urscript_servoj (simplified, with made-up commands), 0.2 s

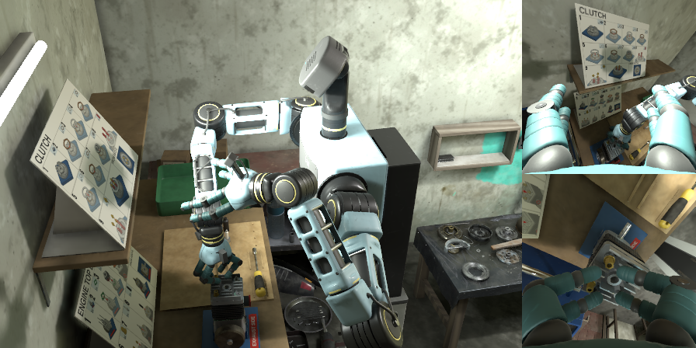R joints 93 10 -113 99 92 -63 -120, 372 40 218, -5 8 -100, -89 -46 0, 16, tips 19 -16 109, 19 16 109, -19 16 109, -19 -15 109. L joints 12 70 40 143 -80 69 -58, 385 204 640, 74 -59 -32, -54 -81 24, 112, tips 19 66 131, 19 -66 131, -19 -66 131, -19 66 131. Torso joints 865. Base. Camera 399 1167 1305, -11 -83 -55, -99 16 -3
right: servoj([1.6187, 0.1816, -1.9695, 1.7345, 1.6064, -1.0940, -2.1006])
right: rq_move(219)
right: set_thumb([0.019, -0.016, 0.109])
right: set_index([0.019, 0.016, 0.109])
right: set_middle([-0.019, 0.016, 0.109])
right: set_ring([-0.019, -0.015, 0.109])
left: servoj([0.2094, 1.2187, 0.6996, 2.5014, -1.3940, 1.1958, -1.0064])
left: rq_move(0)
left: set_thumb([0.019, 0.066, 0.131])
left: set_index([0.019, -0.066, 0.131])
left: set_middle([-0.019, -0.066, 0.131])
left: set_ring([-0.019, 0.066, 0.131])
set_torso([0.865])
set_base([0.000, 0.000, 0.0000])

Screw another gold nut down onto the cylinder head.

right: servoj([1.6203, 0.1839, -1.9694, 1.7385, 1.6061, -1.0942, -2.0985])
right: rq_move(232)
right: set_thumb([0.019, -0.013, 0.107])
right: set_index([0.019, 0.012, 0.106])
right: set_middle([-0.019, 0.012, 0.107])
right: set_ring([-0.019, -0.011, 0.107])
